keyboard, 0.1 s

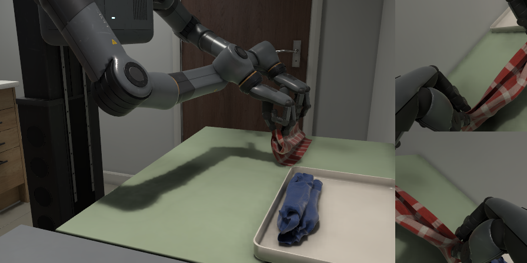R 214 254 934, 12 99 -6, 94 -13 -30, 0, tips 17 35 124, 24 51 125, 6 50 124, -13 41 58. L 299 250 1112, 12 99 -7, -78 14 61, 0, tips 15 -36 123, 24 -50 125, 6 -49 123, -14 -43 56. Base. Camera 333, 0 26 97, 100 0 0

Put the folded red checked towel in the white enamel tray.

L> d1 w1
